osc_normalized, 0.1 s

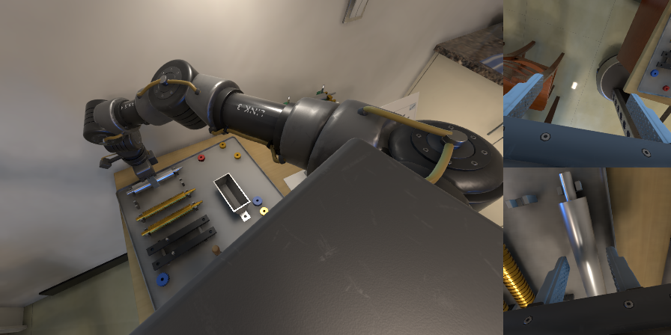R 615 -48 38, 0 0 -100, 99 -15 0, 49. L 420 400 396, 0 0 -100, -17 -98 0, 110. Base. Head -42 56. Camera 103 -47 671, 42 -37 -83, -67 -74 0

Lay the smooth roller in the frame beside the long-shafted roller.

[0.002, 0.000, -0.003, 0.000, 0.000, 0.000, 0.10, 0.000, 0.000, 0.000, 0.000, 0.000, 0.000, -1.00, 0.000, 0.000, 0.000, 0.000, 0.000]
